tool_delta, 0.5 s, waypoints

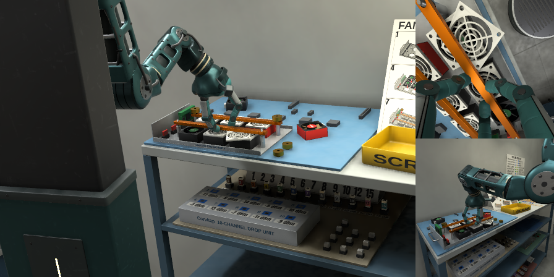R -26 504 1449, 6 99 9, -100 6 4, 32, tips 0 -31 153, 8 5 151, -28 16 153. Base. Camera 1444, -4 35 94, 99 11 0

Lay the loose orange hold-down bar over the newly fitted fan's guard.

R500500499500500500535t500482499i513508500m487507499 B500500500
